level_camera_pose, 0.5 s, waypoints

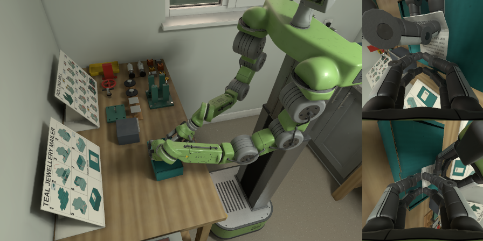R -19 945 724, -64 74 -21, -71 -67 -22, 0, tips 18 -7 146, 18 6 147, -18 7 146, -18 -6 146. L -97 948 710, -33 73 60, 12 66 -74, 0, tips 18 6 145, 18 -6 147, -18 -6 146, -18 7 146. Base. Camera 1893, 3 72 69, 100 -4 0
R495736431436574479429433478000t500500500i500500500m500500500r500500500 L476737427467573560512566426000t500500500i500500500m500500500r500500500 B500500500

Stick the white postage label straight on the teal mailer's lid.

Rt500504498i500492497m500494497r500504499 L476740428467573560512566426000t500499500i500505497m500505498r500495498
